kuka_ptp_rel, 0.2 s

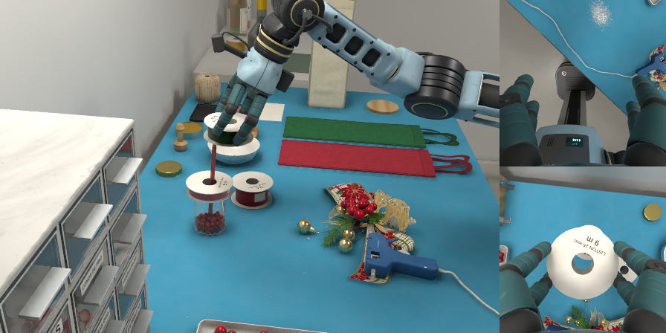R joints 92 58 -48 50 -130 97 -72, 560 -619 218, 36 -27 -89, -61 -79 -1, 71, tips 19 -44 131, 19 43 131, -19 38 131, -19 -38 131. L joints 130 -15 -91 33 -57 115 -35, 443 -73 325, 0 0 -100, 0 -100 0, 112, tips 19 66 131, 19 -66 131, -19 -66 131, -19 66 131. Torso joints 552. Camera 1066 73 594, -55 -69 -47, -79 61 3

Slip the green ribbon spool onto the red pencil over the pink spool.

R: PTP_REL {A1 3.35, A2 -2.95, A3 -0.92, A4 -9.39, A5 -1.97, A6 -3.54, A7 -4.64}
R: GRIP(55.9)
L: PTP_REL {A1 0.01, A2 0.10, A3 0.02, A4 0.16, A5 0.02, A6 -0.03, A7 0.07}
